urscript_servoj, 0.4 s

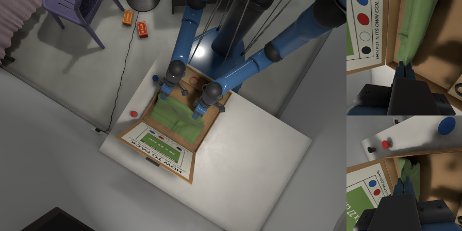R joints -15 -4 99 -9 -64 107, 516 -132 160, 53 -1 -85, -85 0 -53, 8. L joints -26 -1 95 -15 -65 -62, 518 59 161, 54 -1 -84, -84 1 -54, 8. Torso joints 839. Base. Camera 632 -10 1445, -4 -2 -100, -52 86 0
servoj([-0.2620, -0.0776, 1.7346, -0.1610, -1.1157, 1.8694]) # right
rq_move(234) # right
servoj([-0.4545, -0.0097, 1.6620, -0.2577, -1.1382, -1.0807]) # left
rq_move(233) # left
set_torso([0.839])
set_base([0.000, 0.000, 0.0000])

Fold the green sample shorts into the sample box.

servoj([-0.2998, -0.1858, 1.6762, -0.2216, -0.9032, 1.9621]) # right
rq_move(242) # right
servoj([-0.5195, -0.1072, 1.6009, -0.3556, -0.9610, -0.9414]) # left
rq_move(240) # left
set_base([0.000, 0.000, 0.0002])
